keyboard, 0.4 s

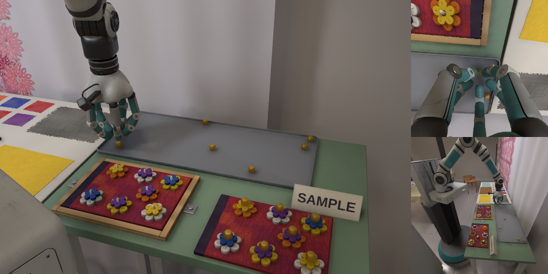R -220 443 744, 0 100 0, -37 0 93, 24, tips 0 -20 146, 19 -6 146, 12 16 146, -12 16 147, -19 -6 146. Base. Camera 491, -2 53 85, 100 3 0

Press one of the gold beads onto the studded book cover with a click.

> f23 w1
